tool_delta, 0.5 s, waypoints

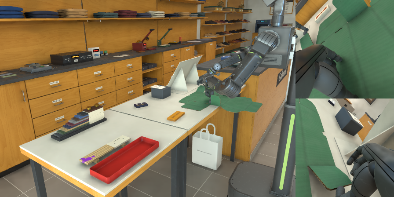R 440 527 1941, -21 98 -3, -96 -21 -17, 29, tips 10 11 91, 13 68 92, 5 36 62, -8 34 56, -18 33 50. L 452 563 1670, -1 100 -1, -36 -1 -93, 63, tips 13 12 103, 12 -91 103, 5 -37 62, -8 -34 56, -18 -33 50. Base. Camera 1372, -1 31 95, 100 3 0

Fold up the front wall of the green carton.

R503504501500501500499t508501499i500500500m499500500r500500501l500500501 L501501511498501500485t501488503i502500500m500501500r500500500l500500500 B500500500
